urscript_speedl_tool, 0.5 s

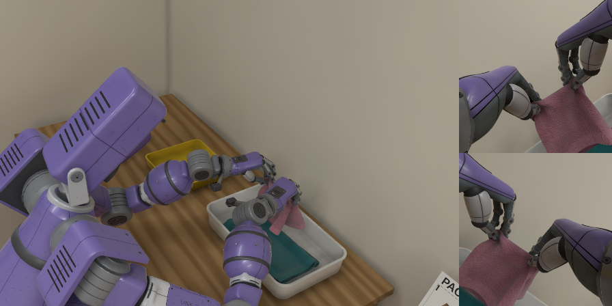R 216 1002 1248, 38 76 53, 52 -65 55, 1, tips 18 40 124, 22 56 127, 3 55 125, -13 47 122. L 166 1001 1323, 64 76 15, -71 65 -27, 2, tips 12 -41 123, 21 -56 127, 5 -59 127, -13 -48 121. Base. Camera 2022, 3 57 82, 100 -5 0

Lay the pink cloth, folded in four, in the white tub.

speedl(in_tool([-0.043, 0.026, 0.151, -0.03, 0.00, 0.00]), a=5) # right
rq_move(255) # right
set_thumb([0.000, 0.000, 0.000]) # right
set_index([0.000, 0.000, 0.000]) # right
set_middle([0.000, 0.000, 0.000]) # right
set_ring([0.000, 0.000, 0.000]) # right
speedl(in_tool([-0.040, -0.026, 0.152, 0.03, 0.01, 0.00]), a=5) # left
rq_move(255) # left
set_thumb([0.000, 0.000, 0.000]) # left
set_index([0.000, 0.000, 0.000]) # left
set_middle([0.000, 0.000, 0.000]) # left
set_ring([0.000, 0.000, 0.000]) # left
set_base([0.000, 0.000, 0.000])
